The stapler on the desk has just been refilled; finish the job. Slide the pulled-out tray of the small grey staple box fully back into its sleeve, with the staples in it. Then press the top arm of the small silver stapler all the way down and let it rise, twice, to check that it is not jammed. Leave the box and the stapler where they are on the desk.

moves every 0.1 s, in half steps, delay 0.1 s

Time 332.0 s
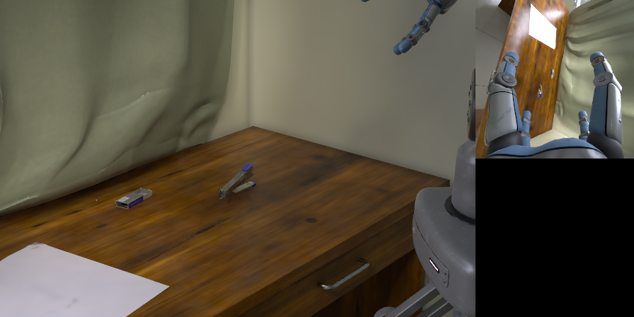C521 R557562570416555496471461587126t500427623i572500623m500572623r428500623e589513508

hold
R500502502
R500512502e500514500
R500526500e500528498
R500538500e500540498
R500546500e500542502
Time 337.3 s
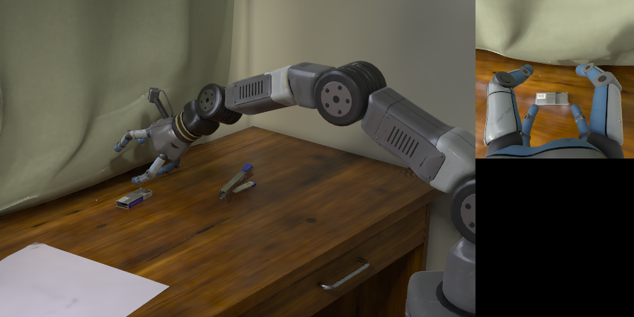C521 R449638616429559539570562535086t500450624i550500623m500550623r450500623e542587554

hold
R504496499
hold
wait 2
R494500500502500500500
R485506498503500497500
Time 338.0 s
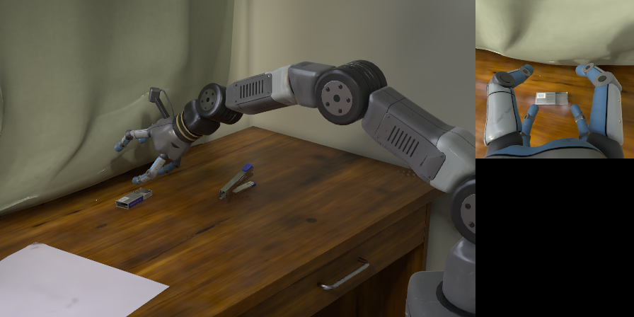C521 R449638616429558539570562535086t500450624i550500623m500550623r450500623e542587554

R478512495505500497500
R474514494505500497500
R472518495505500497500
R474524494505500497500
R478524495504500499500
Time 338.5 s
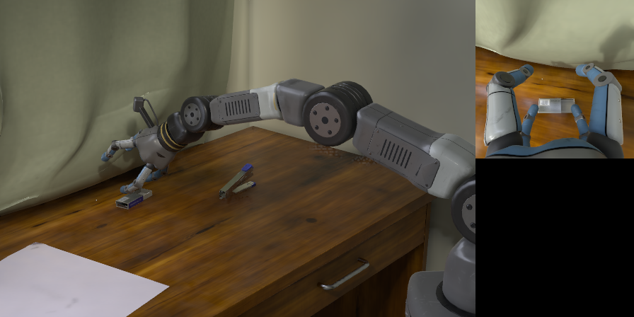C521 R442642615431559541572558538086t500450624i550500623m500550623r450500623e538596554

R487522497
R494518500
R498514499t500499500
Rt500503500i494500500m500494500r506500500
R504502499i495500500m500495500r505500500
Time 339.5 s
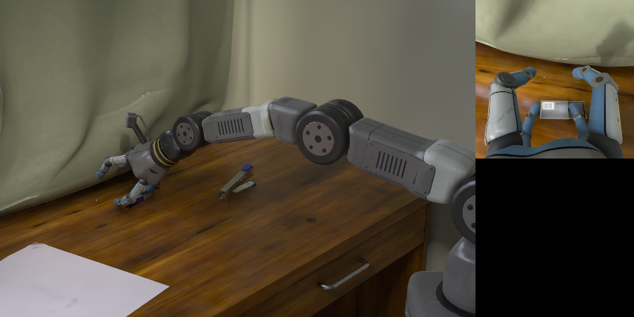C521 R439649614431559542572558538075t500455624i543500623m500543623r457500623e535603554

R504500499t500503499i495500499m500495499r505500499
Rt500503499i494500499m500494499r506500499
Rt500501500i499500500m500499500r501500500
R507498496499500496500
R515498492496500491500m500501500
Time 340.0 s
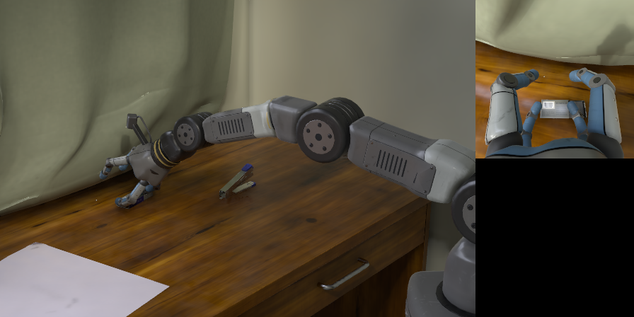C521 R439649614431559542572557538067t500460623i538500623m500540623r459500623e535602553

R519498487493500487500i502500500m500501500
R523498486490500486500r501500500
R527500483490500484500
R531500482489500482500
R532500480487500481500
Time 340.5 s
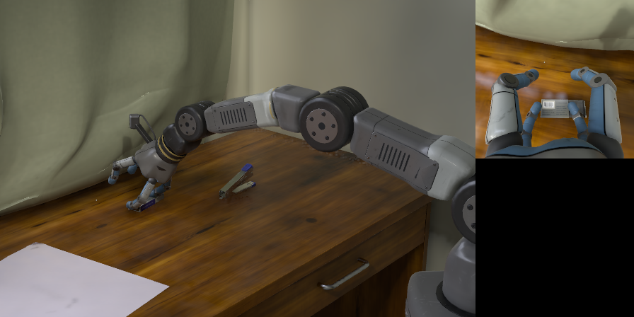C521 R445650610440571537580550534068t500460623i541500623m500541623r459500623e536598553

R532498480487500481500
R532500480489500480500
R530500480489500480500r502500500
R528500481489500482500m500499501
R525500484490500484500
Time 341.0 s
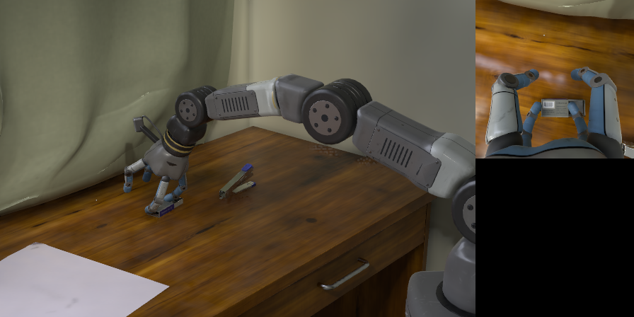C521 R454651605454584528588538529068t500460623i541500623m500541623r459500623e537594552

R521500486491500488500
R516500492494500491500t500497500i503500500m500502500r498500500
R509498496497500495500
R502496500t500495500i505500501m500505500r494500500
R499496502i504500500m500505499
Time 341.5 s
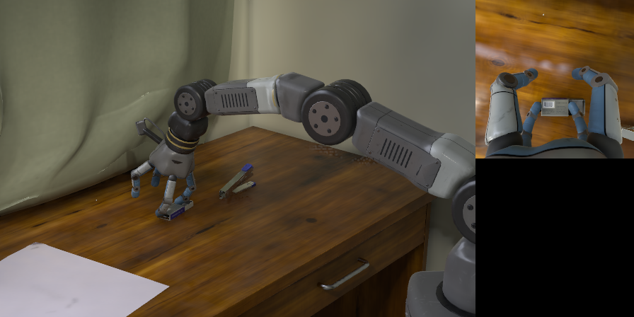C521 R458652602462590523591532527072t500457623i543500623m500543624r458500623e537594552

R499496502t500495500i505500500m500506500r494500500
R498494500
R500494500t500496500i504500500m500503500r496500500
hold
R502496500
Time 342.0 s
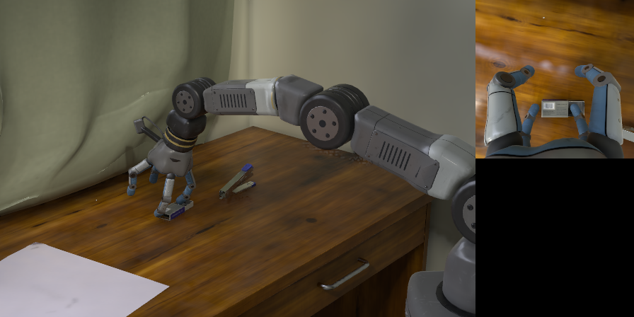C521 R457651602462590523591532527084t500451624i549500623m500549624r451500623e536596552

hold
R502496500
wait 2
R506500499495502505500
R508502500490502511500
R506504500492500508500
R504506499
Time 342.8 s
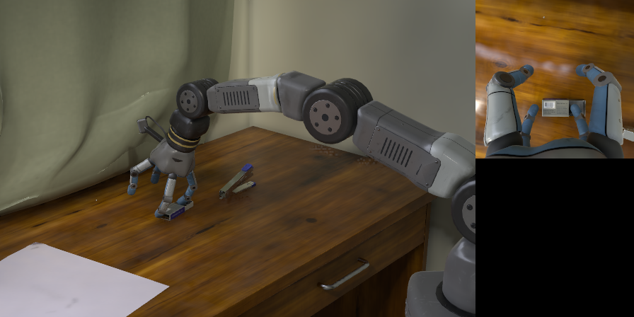C521 R458651602459589520590536525085t500451623i549500623m500549623r451500623e538593553

hold
Rm500501500
hold
Rm500502500
Rt500501500i499500500m500499500r501500500
R502500500t500504500i494500500m500494500r506500500
R504498499
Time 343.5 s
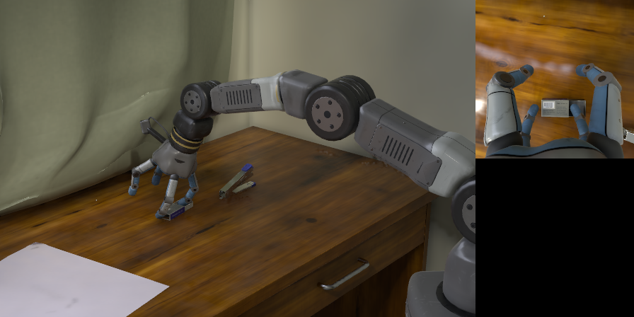C521 R458652602458588519589537525084t500451624i549500623m500548623r451500623e538593553

R503498497t500504500m500494500
R503496497t500504500i495500500m500495500r505500500
R503496497t500505499i495500499m500495499r505500499
R506498499t500502500i497500500m500497500r503500500
Rt500502499i495500499m500495499r505500499
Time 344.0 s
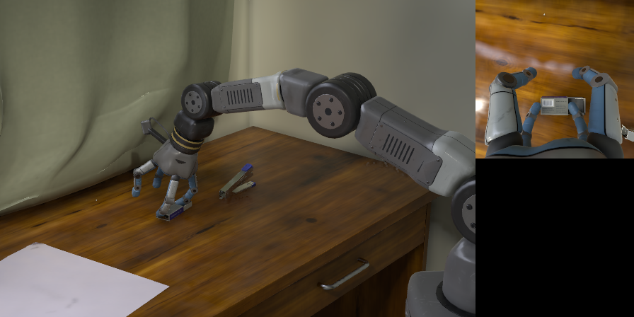C521 R458652602458589519589537525071t500457623i542500623m500541623r458500623e539592553

R504500499t500501500
Ri501500500m500501500r501500500
R501498498m500502501
R501496496509500496500
R499492494518500491500t500501500i498500500m500499500r502500500
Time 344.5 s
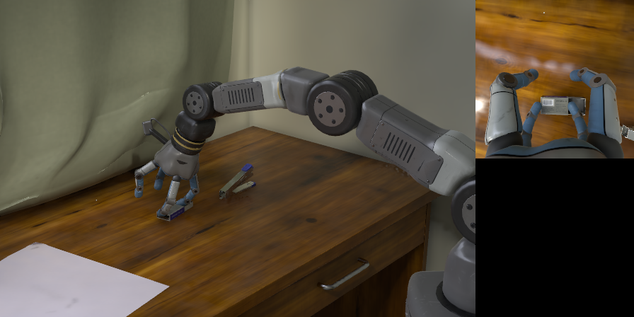C521 R459652601458589519589537525069t500459623i540500623m500541623r459500623e539591552

R498490492524500488500i500500501r501500500
R498492490529500483500i499500500m500499500
R495490489531500482500t500504500i495500500m500494500r505500500
R495490489529500483500t500501500i499500500m500499500r501500500
R496492491527500483500t500503499i495500499m500494499r505500499
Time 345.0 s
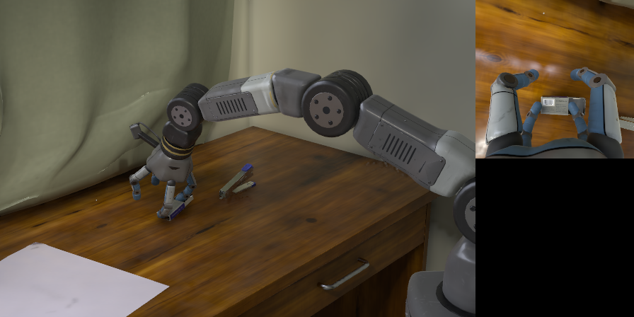C521 R458650599469587539593519532068t500460623i539500623m500541623r460500623e536589546

R498494492523500486500t500501500i499500500m500498500r501500500
R499494496518500489500t500500501i501500500
R502494500515500492500
R505498503t500499500r501500500
R506498507
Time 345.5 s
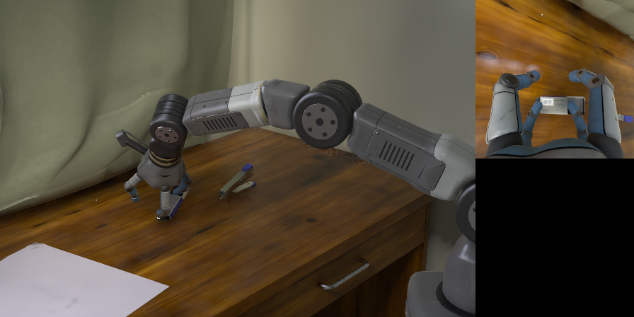C521 R457649598479581555594501534064t500462624i537500623m500539623r461500623e532592541

R506498509
R508498508
R509498510
R509498510
R509498510m500498499
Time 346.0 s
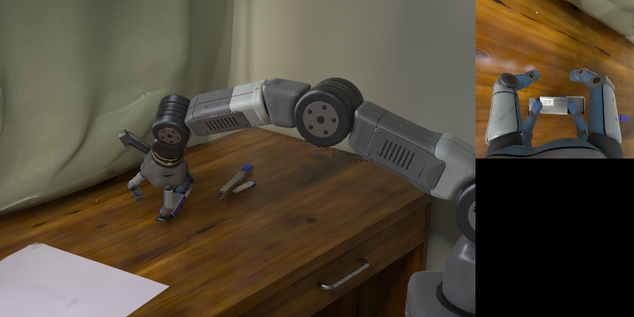C521 R459649600479580556594501534064t500461623i538500623m500539623r461500623e533591542

R507498511
R506496509r502500500
R508496508
R509498512498500500500m500499500
R513498517493500504500
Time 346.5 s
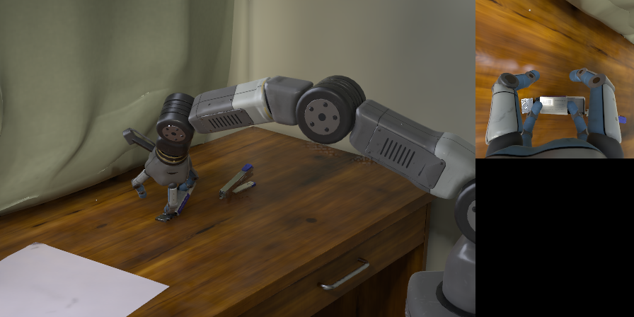C521 R460649603479580556594501534064t500461623i538500623m500538623r461500623e534590543

R516500521482500511500r503500500
R518500524473500517500
R519502526469500518500
R516502525468500520500
R514504521468500520500
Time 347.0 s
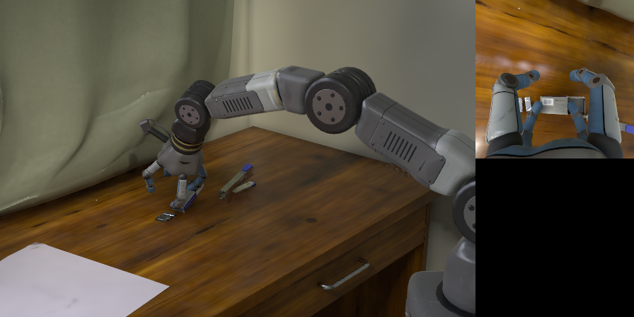C521 R464650609470586541593517532064t500461623i538500623m500539623r461500623e538589550

R513504519468500520500
R512504514469500518500r503500500
R509502510475500516500t500498500i503500500m500501501r500500499
R504500507486500510500m500502501r499500500
R501496504495500503500t500496500i505500500m500504501r497500500
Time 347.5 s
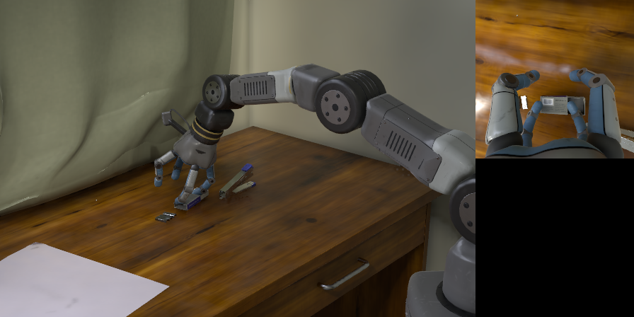C521 R467652613455588516588541524065t500461623i538500623m500539623r461500623e543593559

R499494502497498503500m500504500r496500500
R501492504495500503500m500503499r496500500
R503492505493500504500
R506492507493500506500t500501500i498500500m500498499r502500500
R508494508t500504499i494500499m500493499r507500499
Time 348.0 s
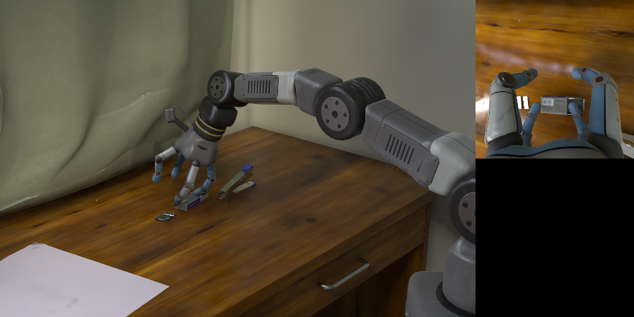C521 R467651614452587511587545522073t500457623i543500623m500543623r457500623e544596561

R508498506500500500500t500503500i497500500m500497500r503500500
R507502502507500496500t500504500i495500500m500495500r505500500
R504504499513500493500t500503500i496500500m500496500r504500500
R501502498509500494500t500502500i497500500m500497500r502500500
R502502500505500497500t500498500i503500500m500503500r497500500
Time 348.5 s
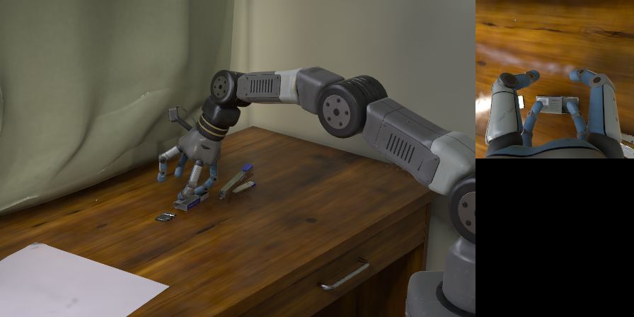C521 R468651616453587514587543523063t500462623i538500623m500538623r463500623e544595561

R503498503t500495500i506500500m500506500r494500500
R501496504502500500500t500494500i507500500m500507500r492500500
R501496504t500494500i506500500m500506500r490500500
R501498504t500495500i506500500m500506500r490500500
R501498506501500498500t500496500i505500500m500505500r489500500
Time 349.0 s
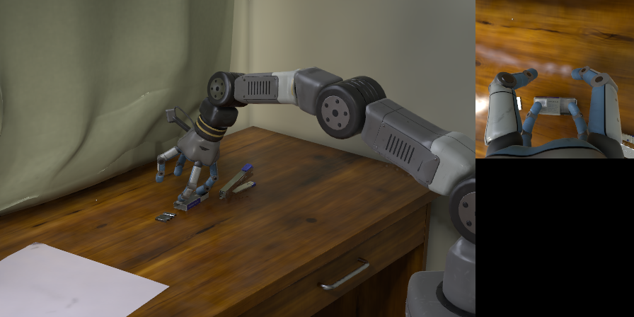C521 R468651616455588516588541524072t500457623i543500623m500542623r458500623e544595561

R501498506t500495500i506500500m500506500r488500500
R499498504502500500500m500505500r489500500
R499498504t500495500i505500500m500506500r488500499
R501498504502500500500i504500500m500506500r489500499
R501498506t500495500i505500500m500508500r489500499
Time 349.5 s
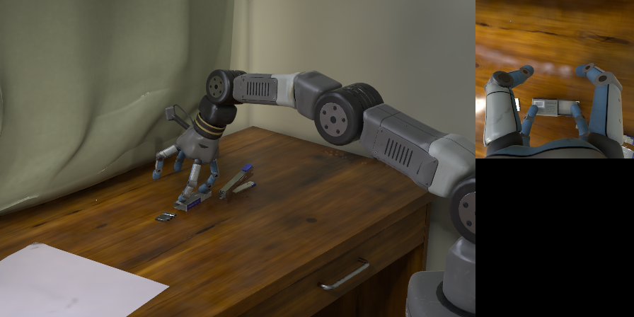C521 R468650618456588517588540525086t500450623i550500623m500549623r448500623e543599562

R500500506i504500500m500508500r491500499
R500500506502500500500r493500500
Rm500503500r496500500
R500498502r499500501
R500488498504500499500r501500501
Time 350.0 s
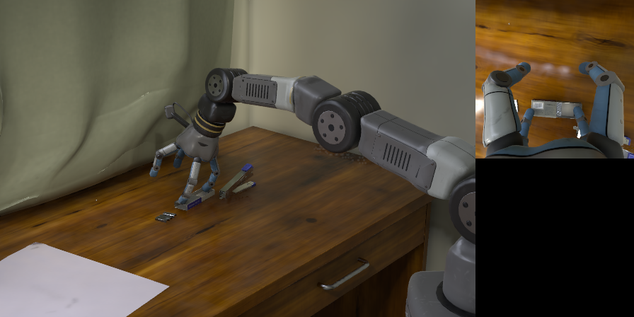C521 R467650619456588518589539525098t500446623i554500623m500557623r438500622e543602562

R499478496505500497500m500501500r502500501
R501480496m500499500r505500501
Rm500498500r505500500
Rr505500500
hold
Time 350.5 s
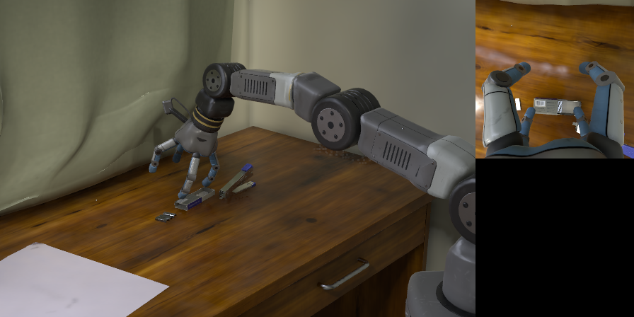C521 R467647619457588520589537526098t500445623i555500623m500557623r442500623e542600561

R501496498t500502500i498500500m500496500r504500500
R498490490t500503501i493500501m500494501r506500501
R495486481501500498500i495500500m500495500r505500500
R490486467t500503500m500496500r504500500
R484488459501500498500i496500500m500496500r504500500
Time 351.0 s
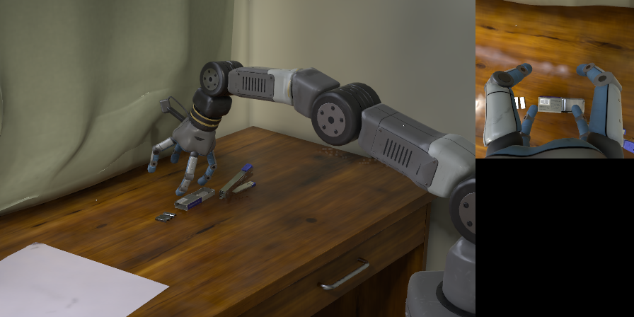C521 R466645616458589520590536526090t500448623i550500623m500551623r449500623e542598560

R482492453501500496500t500502500m500496500r504500500
R482496453501500496500t500503500i495500500m500495500r505500500
R482500453503500495500t500503500i496500500m500495500r505500500
R480500453503500495500t500509500i495500500m500495500r505500500
R484502459501500496500t500504500i495500500m500495500r505500500
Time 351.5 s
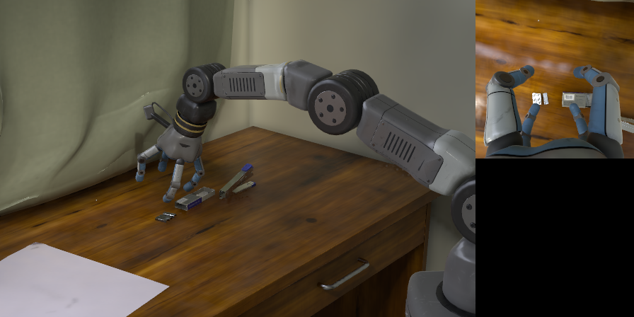C521 R461645603462590522591532526080t500452623i545500623m500545623r455500623e540591553

R489504466t500504500i495500500m500495500r505500500
R494506475500500498500t500505500i495500500m500495500r505500500
R498508484m500496500r504500500
Rt500502500i499500500m500499500r501500500
Rt500504499i493500499m500493499r507500499
